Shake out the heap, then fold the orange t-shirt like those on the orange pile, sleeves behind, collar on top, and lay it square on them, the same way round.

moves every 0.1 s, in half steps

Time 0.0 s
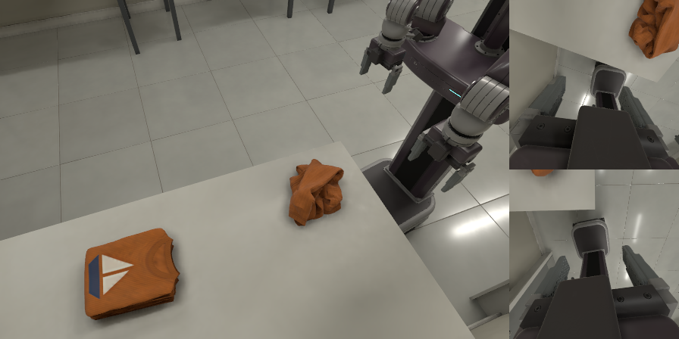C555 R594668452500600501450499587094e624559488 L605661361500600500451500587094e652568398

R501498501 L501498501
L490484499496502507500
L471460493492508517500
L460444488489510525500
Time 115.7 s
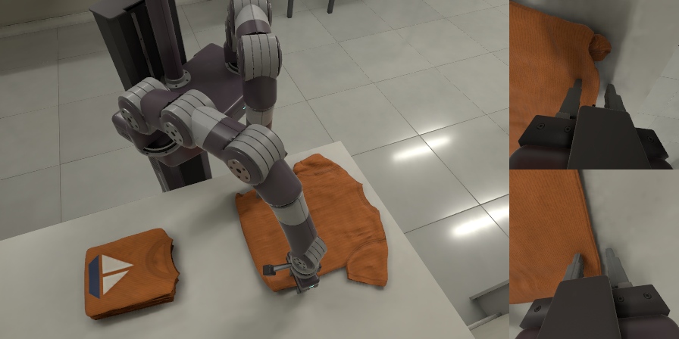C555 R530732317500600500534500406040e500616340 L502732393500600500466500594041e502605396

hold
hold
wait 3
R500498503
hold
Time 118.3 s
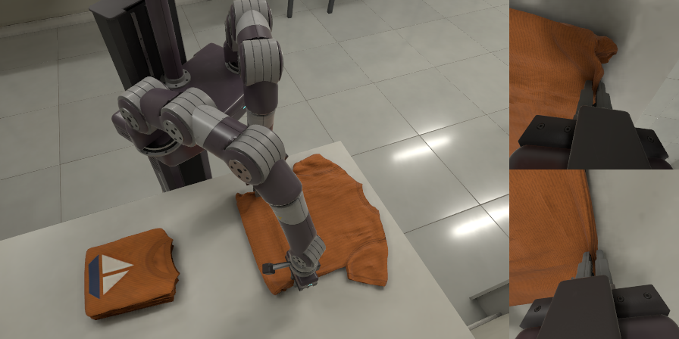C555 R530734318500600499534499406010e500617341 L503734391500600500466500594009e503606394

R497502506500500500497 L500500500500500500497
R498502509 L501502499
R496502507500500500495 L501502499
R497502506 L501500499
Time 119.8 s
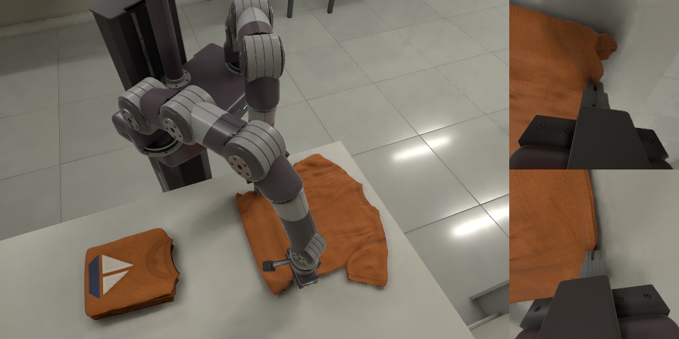C555 R530731319500600500534500406002e500614342 L504730391500600500466500594004e503603395

R510460507501500501500 L510462507
R510460507 L510462507501500501500
R510460507 L512460508
R510458507 L512460505500500500500
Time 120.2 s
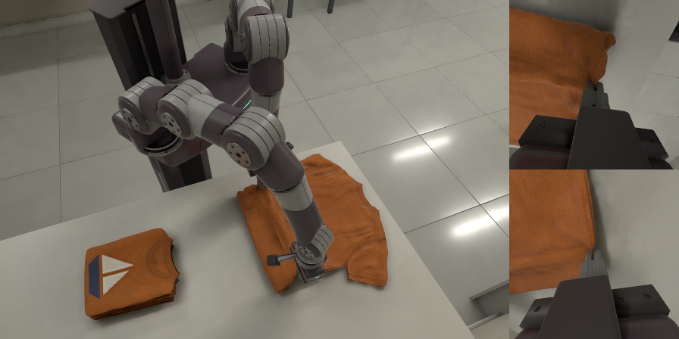C555 R532722320500600500534500406002e499608344 L506722392500600500466500594004e505595399

R513454509e497486506 L515456508e512460514
R518450510e496490510 L519452509e515454516
R520448510 L520450510e516454525
R520446510 L520448510
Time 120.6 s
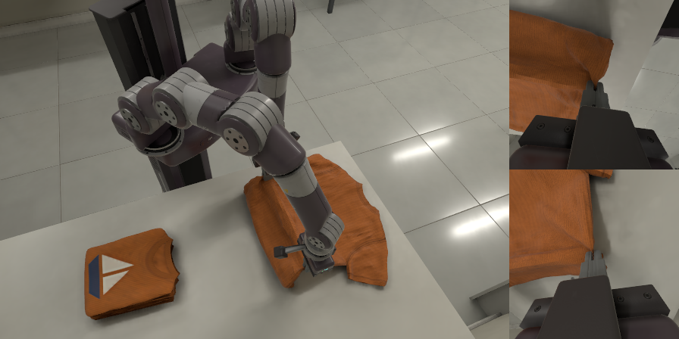C555 R536712321500600500534500406002e498602347 L510712393500600500466500594004e508585404

R520446510 L519448512
R520448510 L522448512
R520448510 L520450510
R519450509 L519454509
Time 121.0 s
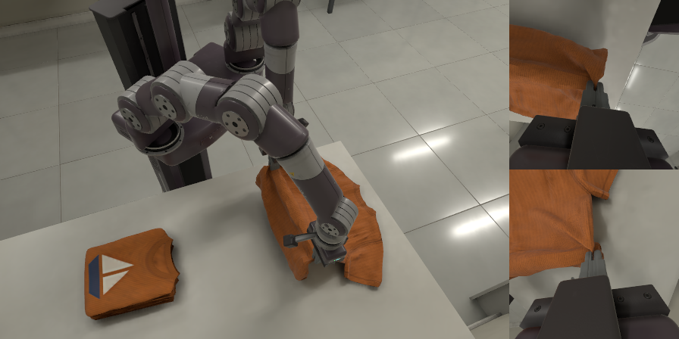C555 R541701323500600500534500406002e498596350 L515701395500600500466500594004e510575413

R512468505 L512470505
R503490503
L499498501
hold
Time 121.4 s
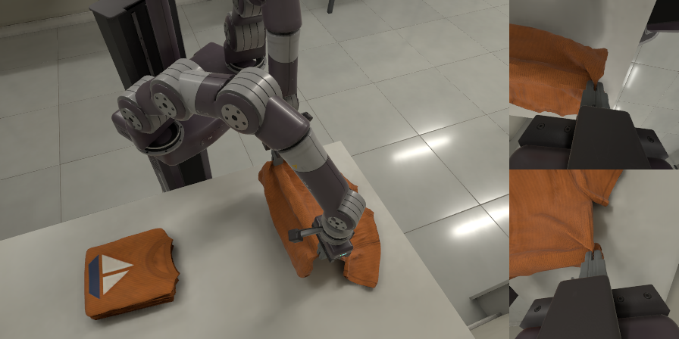C555 R543697324499600500534500406002e497594351 L517697396500600500466500594004e510573416

hold
hold
hold
hold
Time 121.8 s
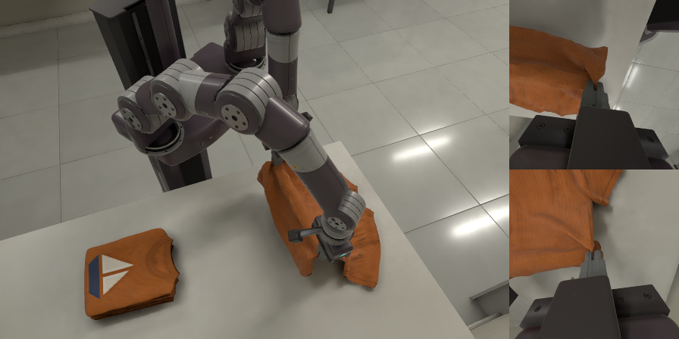C555 R543697324500600500534500406002e497594351 L517697396500600500466500594004e510573416

hold
hold
hold
hold
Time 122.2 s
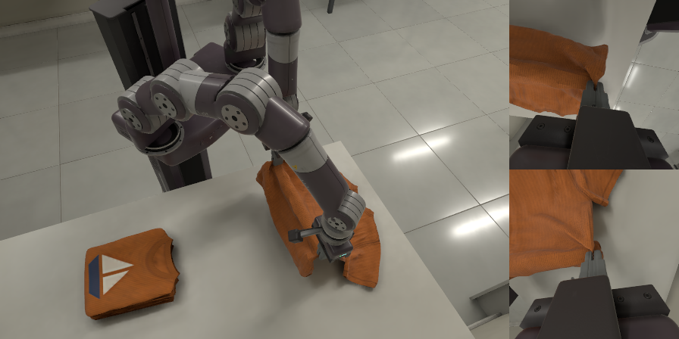C555 R543697324500600500534500406002e497594351 L517697396500600500466500594004e510573416

hold
hold
hold
hold
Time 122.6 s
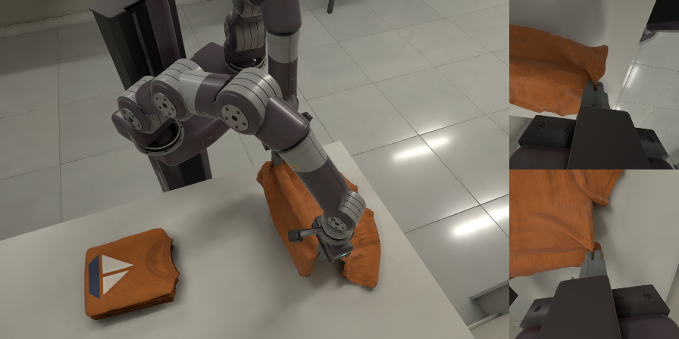C555 R543697324500600500534500406002e497594351 L517697396500600500466500594004e510573416

hold
R490498499 L490500499e492504506
R481498497 L480500495
R478498494 L474498496
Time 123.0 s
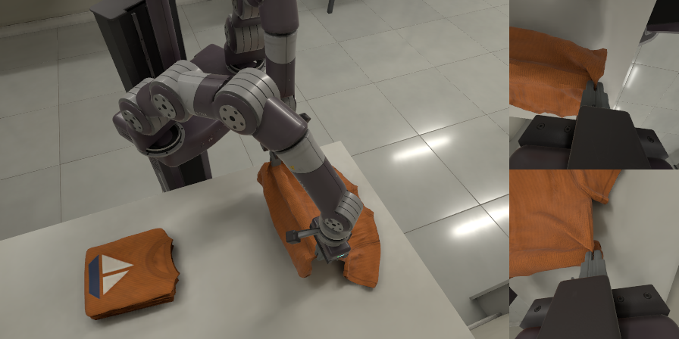C555 R541697323500600500534500406002e496594351 L515697395500600500466500594004e508573416

R480498493499500499500 L477500496
R487510496 L489512498
R497520500 L499520501
R503526503 L503524503
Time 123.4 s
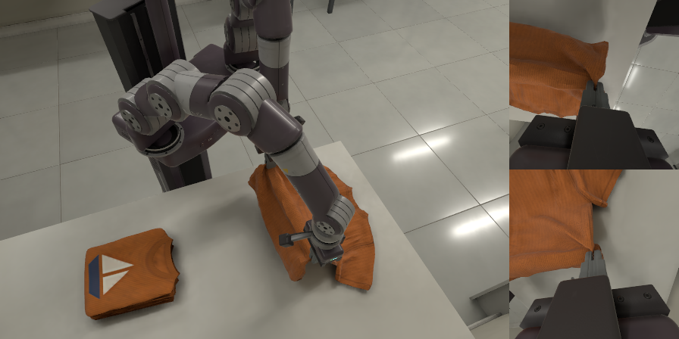C555 R538700322500600500534500406002e495595350 L512700394500600500466500594004e507575414

R506524505 L504526504
R510524507 L509526505
R516524509 L515524508
R519524509 L519524509
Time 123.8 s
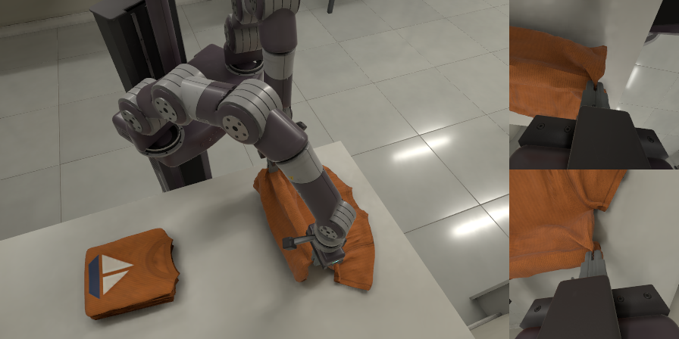C555 R541706323500600500534500406002e498600350 L514706395500600500466500594004e510580410

R520524510 L520526510
R520526510 L520526510
R519526509 L520528510
R519528509 L520530510
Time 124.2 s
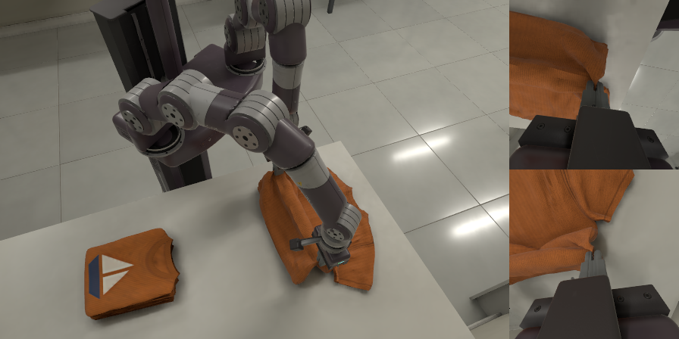C555 R545711324500600500534500406002e502606350 L518711397500600500466500594004e515585407

R520532510 L520532510
R523534510 L520534510
R523534510 L522534509
R522534509 L520534510
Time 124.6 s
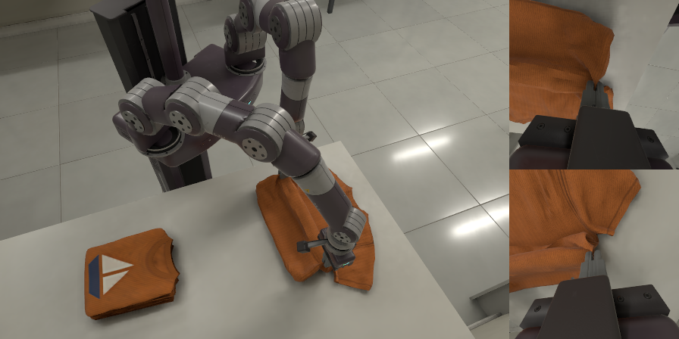C555 R550718326500600500534500406002e505614351 L523719398500600500466500594004e521592405

R519534509 L519534509
R515534508 L515534508
R513532506 L512534505
R512532505 L510532504
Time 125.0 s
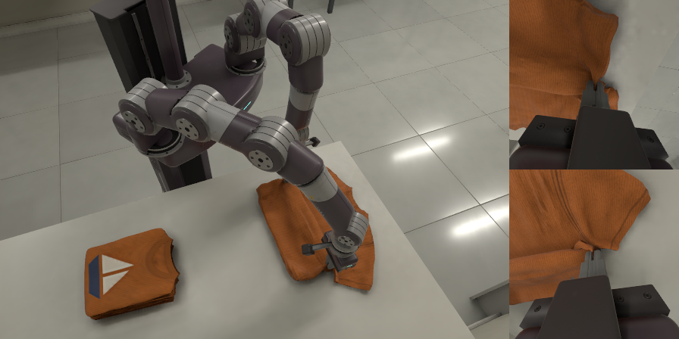C555 R554727328500600500534500406002e508623352 L528728400500600500466500594004e526600403

R509532505 L509532505
R503520503 L504520504
hold
R499498501
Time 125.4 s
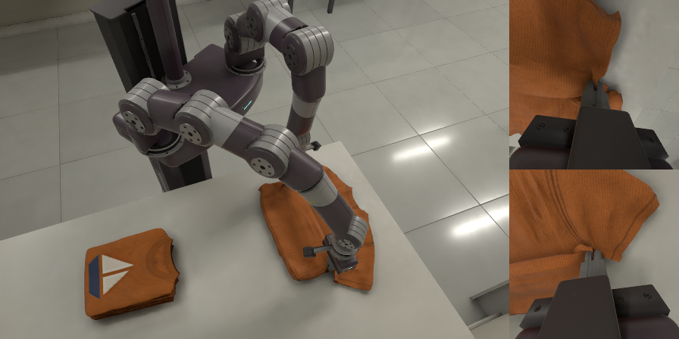C555 R555732328500600500534500406002e508628352 L529732400500600500466500594004e528605402

hold
hold
R499492501 L500494503
R499488501503500500510 L500488503500500500507
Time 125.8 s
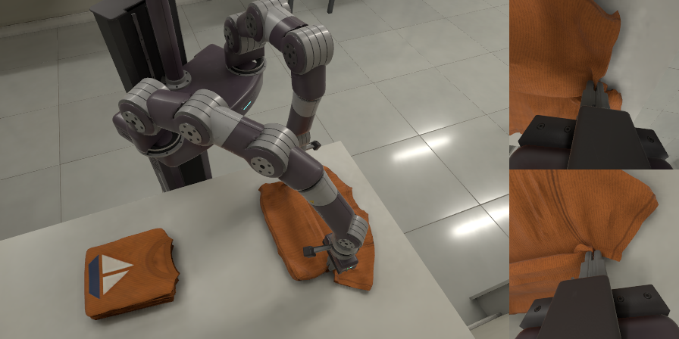C555 R555731328500600500534500406002e508628352 L529731400500600500466500594004e528604403

R499492501501500501509 L500490503
hold
R499498501500500500497
R499496501500500500494
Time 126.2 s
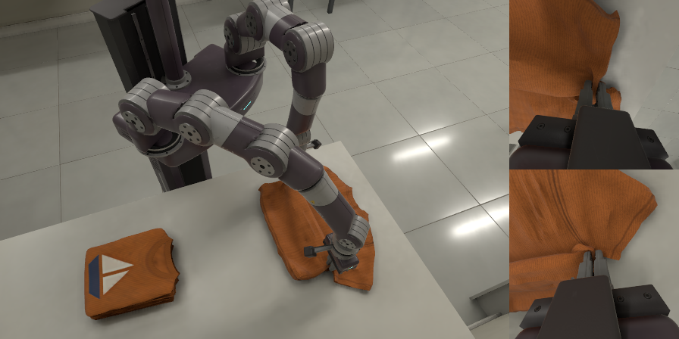C555 R555731328500600501534501406003e508628352 L529731401500600500466500594011e528603403

R499496501500500500504
R499498501
hold
R499498501500500500511 L499498501500500500511
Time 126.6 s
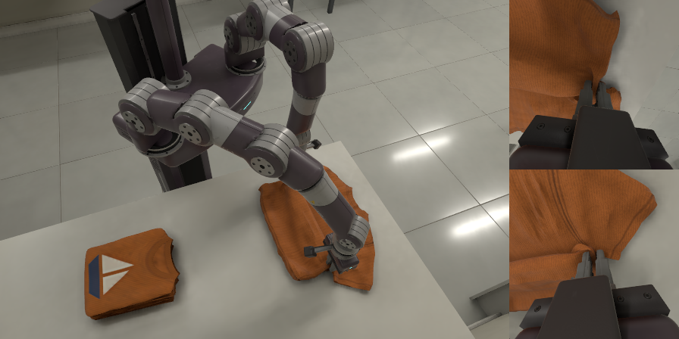C555 R555731328500600501534501406021e508628352 L529731401500600500466500594011e528603403

hold
hold
hold
R496494502499500499504 L497496500500500500504
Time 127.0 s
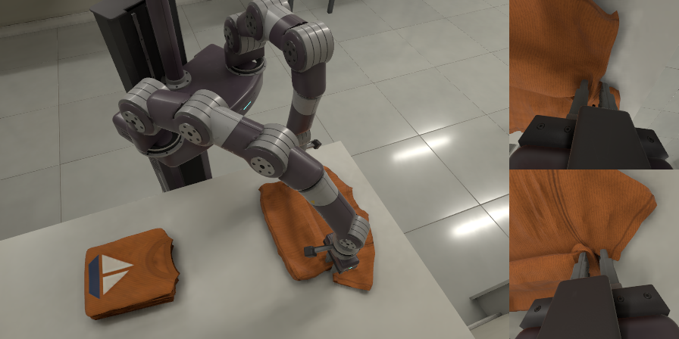C555 R555731328500600501534501406026e508628352 L529731401500600500466500594026e528603403

R490476499 L493478499
R487456496500500500504 L489456498500500500504
R484446497 L484448497
R480446495500500500503 L480448495500500500503
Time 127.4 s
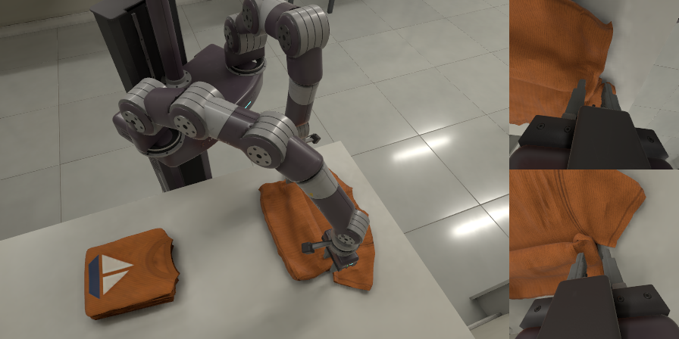C555 R553721327500600500534500406033e507619352 L526721399500600500466500594033e524596405

R468452490 L468454490
R454460486501500501504 L454460486500500500504
R447462482 L447462482
R445460480500500500503 L445462483500500500503
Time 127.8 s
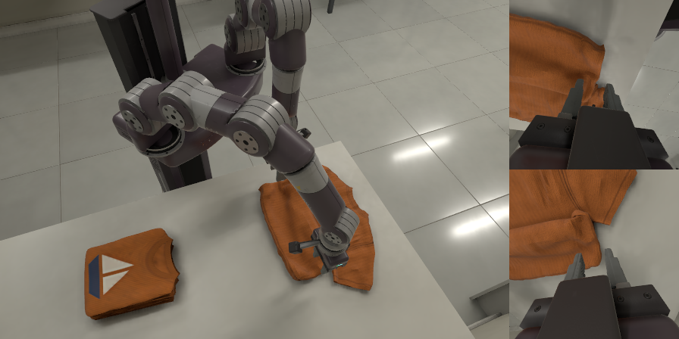C555 R543713323501600501534501406040e501607349 L517712396500600500466500594040e514587406

R444460482 L445462483
R450464484 L448464486
R468476490 L468478490
L489492498
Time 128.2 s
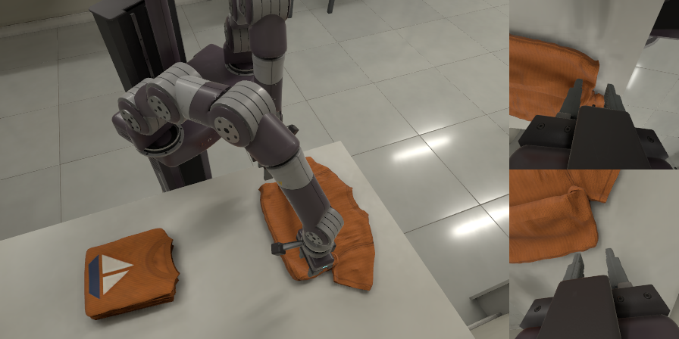C555 R534707320501600501534500406040e495598348 L508707393500600500466500594040e505581408

hold
hold
hold
hold
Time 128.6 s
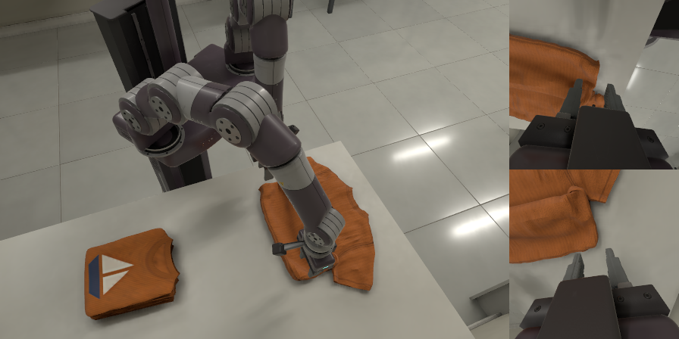C555 R535707320500600501534501406040e495598348 L508707393500600500466500594040e505581408

hold
R499498501 L497500503
R499498501
hold
L499498501
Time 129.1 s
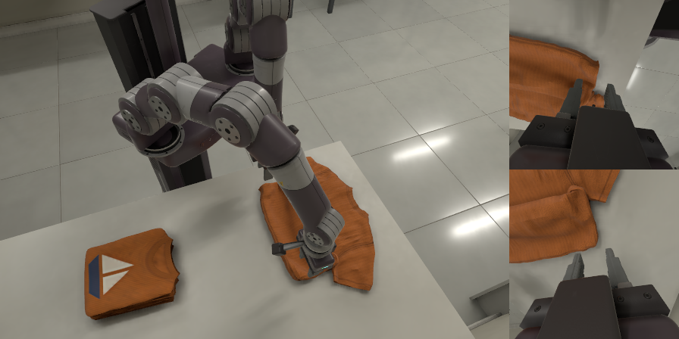C555 R534707320500600501534501406040e495598348 L508707393500600500466500594040e505581408

hold
R499518501 L502518504
R500556500499498501500 L506556508
R503580497499498501497 L509580508501500499497
